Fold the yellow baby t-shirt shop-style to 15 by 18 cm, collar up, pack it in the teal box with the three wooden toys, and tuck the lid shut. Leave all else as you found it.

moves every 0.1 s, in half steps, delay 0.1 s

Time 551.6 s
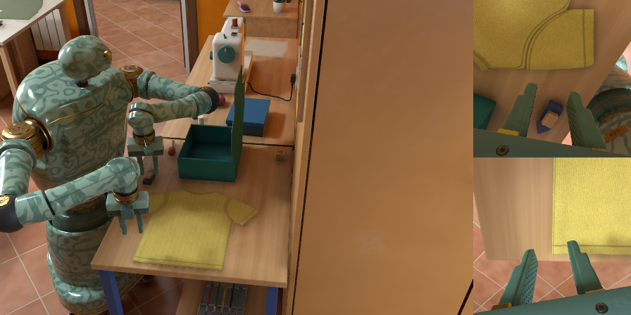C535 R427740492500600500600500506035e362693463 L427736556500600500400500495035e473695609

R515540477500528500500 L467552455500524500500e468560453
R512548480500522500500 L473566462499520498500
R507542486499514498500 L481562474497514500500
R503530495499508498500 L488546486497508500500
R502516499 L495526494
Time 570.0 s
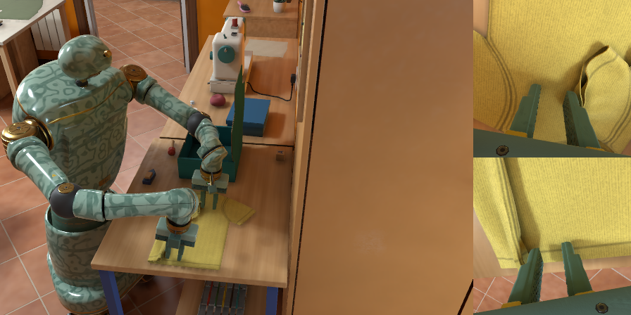C535 R457754483485599502598515488023e392695480 L479754540493600502401493512027e468715607

R536462496497500479500 L525462476517500489500
R539458496497500479500 L521456469521500487500
R527468495498500486500 L511462472518500490500
R516482500499500493500 L503476482512502492500
L499488493
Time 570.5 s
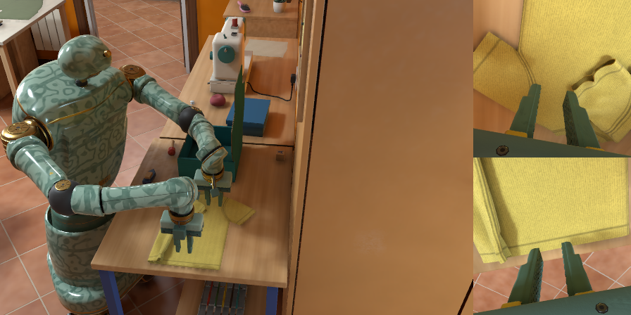C535 R465746482499600500599501488023e393693480 L484745533501599517401499512027e461701592

hold
R500498500
L500498500
hold
hold
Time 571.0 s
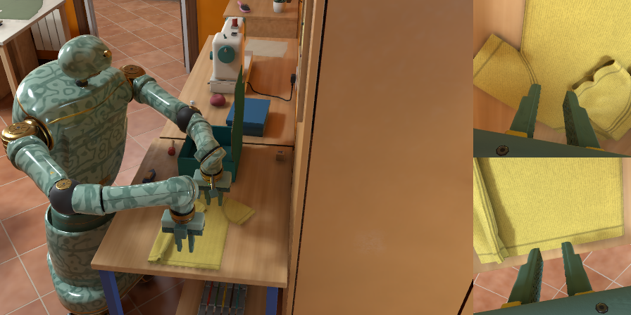C535 R465746482500600500599500488023e393692480 L484745533502598517401500513027e461701592

hold
Le505488503
Le511472507
L498498501e512464508
Le510462505
Le507462502
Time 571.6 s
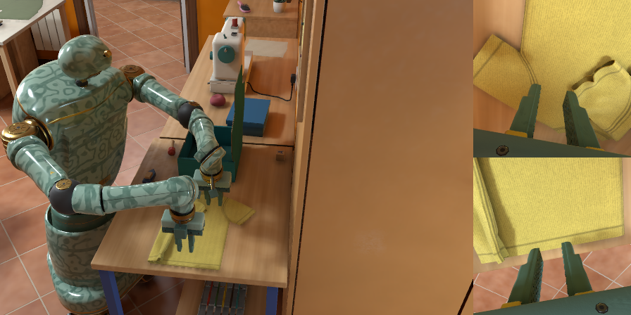C535 R465746482500600500599500488023e393692480 L484745533503598517401500513027e463694593

Le504460502
Le502460499
Le497460497
L497498500e493462495
Le492464494
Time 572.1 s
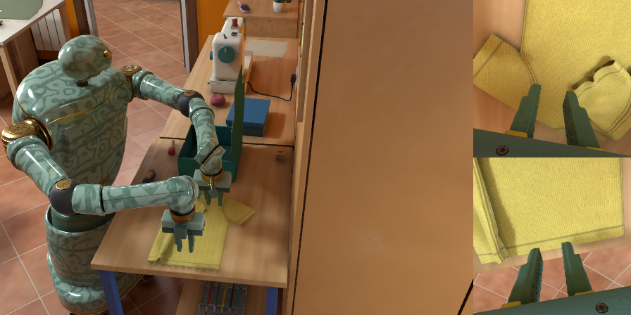C535 R465746482500600500599500488023e393692480 L484745533502598517401500512027e463683593

Le492470494
hold
hold
hold
hold
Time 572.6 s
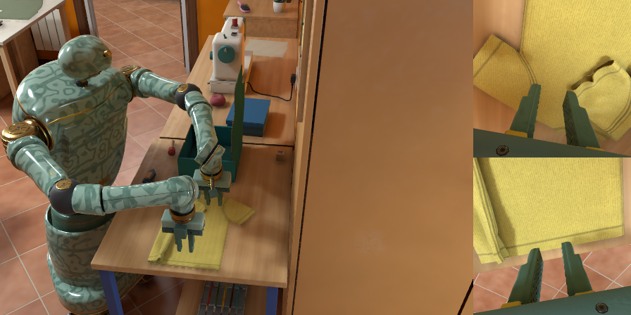C535 R465746482500600500599500488023e393692480 L484745533502598517401500512027e462679592

R498498501
B500499500
R497498503 L500498503 B500498501
B501498502
R498500504 L498498504 B501497502
R498500507500502500500 B501496502
R495498507 L498498504500502500500 B501495503
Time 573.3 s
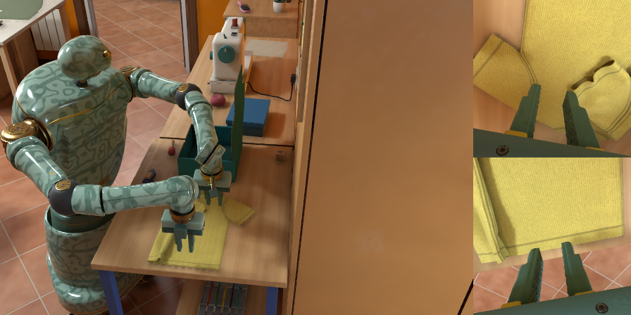C535 R465746482499600500599501488023e393693478 L484745533502599517401500512027e462679592

R495498504 L500498506 B501494504
R495498507500502500500 L501498507500502500500 B502493504
R495498507 L498498507 B502493504
R495498507500502500500 L498498507500502500500 B502492505
R495498510 L499498508 B502491505
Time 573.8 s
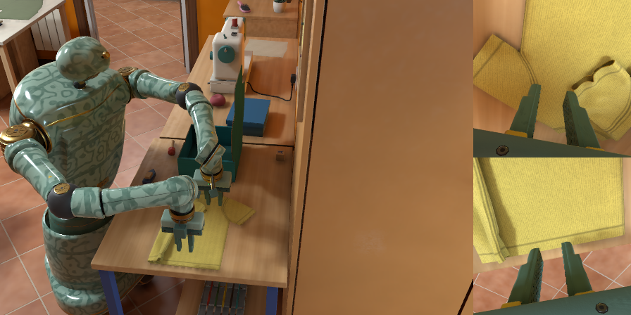C535 R465746482500600500599500488023e393693475 L484745533502598517401500512027e462678592

R495498510500502500500 L498498507500502500500 B502491506
R493500511500502500500 L498498507500502500500 B503490506
R495498512500502500500 L501498510500504500500 B503489506
R495500512502504499500 L499500508 B503489507
R493498514 L498498510500502500500 B503488508
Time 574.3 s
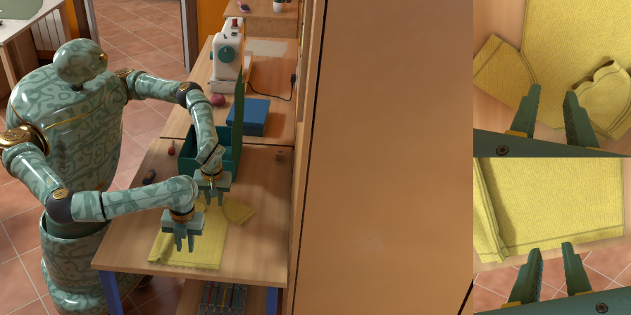C535 R465746482500600500599500488023e394693470 L484745533502598517401500513027e463678592

R493498514500502500500 L499498511500502500500 B503488508
R493498511500504500500 L498498513500504500500 B503487508
R492498512 L498498513500504500500 B503486508
R493498514500504500500 L499498511500504500500 B503486508
R493498514 L499500511 B504486509
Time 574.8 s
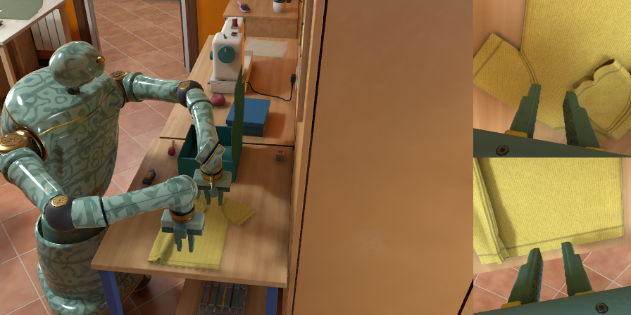C535 R465746482500600501599500488023e395694464 L484745533502599517401500512027e463676592

R493498516500504500500 L499500514500502500500 B504485509
R492500515 L499500514500504500500 B504485509
R489498515500504500500 L498498513500504500500 B504485509
R492498515 L499498514500504500500 B504484510
R493500516500504500500 L499498514500504500500 B504484510
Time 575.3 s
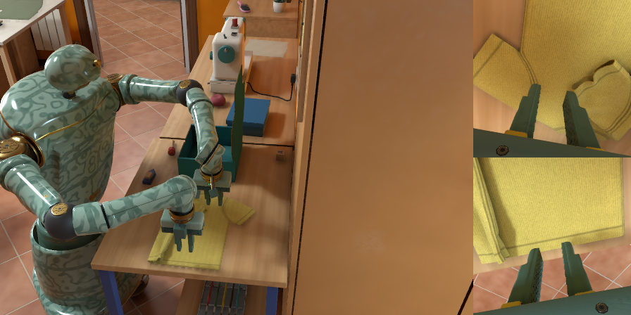C535 R465746483500600500599500488023e397694457 L484745533502599517401500512027e463676592

R491500518500504500500 L498498513500504500500 B504484510
R490498516500504500500 L499498514500504500500 B504483510
R490498516500504500500 L500498516500504500500e503490513 B504483510
R492498515500504500500 L499498514502504499500 B504483510
R491498518500504500500 L499498514500504500500 B504483510
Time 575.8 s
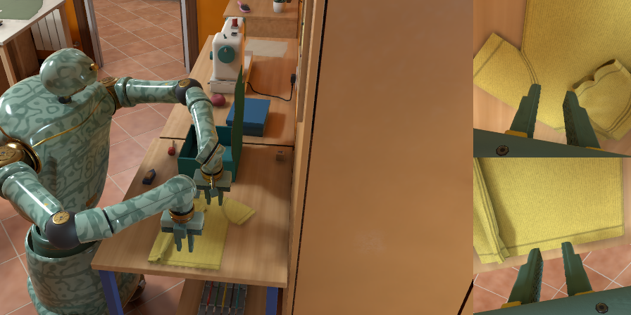C535 R465746483500600500599500488023e400695450 L484745533502599517401500512027e462674591

R491498518500504500500 L499498514500504500500 B504483511
R491500518500504500500 L499498514500504500500 B504483511
R493498516500504500500 L499498514500504500500 B504483510
R492498515500504500500 L499498514500504500500 B504484510
R490498516500504500500 L498500513500504500500 B504484510
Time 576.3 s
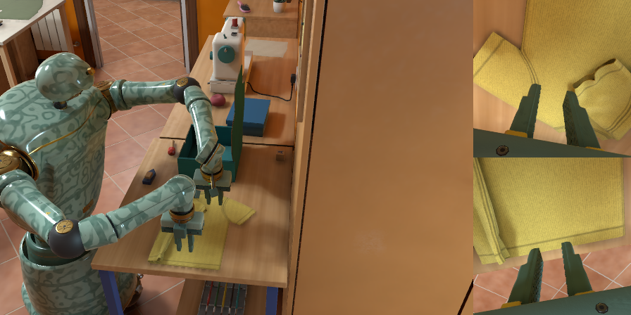C535 R465746483500600500599500488023e404696444 L484745534502599517401500512027e460673591

R491498518500504500500 L499500514500504500500 B504484510
R492498515500504500500 L499498514500504500500 B504484510
R492500515500504500500 L498498513500504500500 B504484509
R492500515500504500500 L499498511 B504484509
R492498515 L499498511500504500500 B504484510
